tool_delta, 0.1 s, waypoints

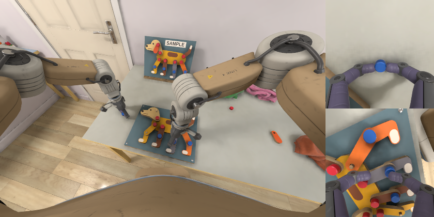R 66 505 196, 0 100 0, -61 0 -79, 30, tips 0 -24 130, 0 23 131. L -233 553 361, 0 100 0, -71 0 70, 15, tips 0 18 129, 0 -14 130. Base. Head 0 53. Camera 551, 0 81 59, 100 0 0

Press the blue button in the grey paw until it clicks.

R500499520500500500499t500500500i500500501 L500500500500500500486t500488493i500519488 B500500500 E501500
